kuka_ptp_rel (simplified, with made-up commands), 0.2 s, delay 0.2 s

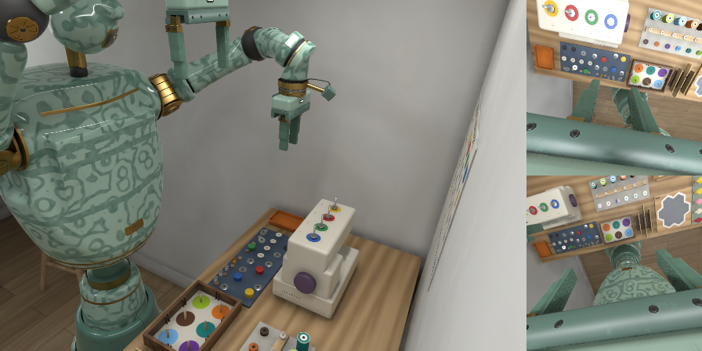R joints 149 -1 -104 57 -90 137 -172, 382 10 712, 6 0 -100, 0 -100 0, 110. L joints 132 43 -114 96 153 -111 82, 456 241 506, 0 0 -100, -3 -100 0, 40. Torso joints 429. Base. Camera 801 -520 847, -42 78 -46, 87 50 4

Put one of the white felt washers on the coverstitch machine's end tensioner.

R: PTP_REL {A1 0.01, A2 -0.09, A3 -0.01, A4 -0.09, A5 0.00, A6 0.03, A7 -0.02}
L: PTP_REL {A1 -4.57, A2 2.65, A3 -0.18, A4 5.73, A5 -7.39, A6 4.96, A7 -0.58}
L: GRIP(33.0)
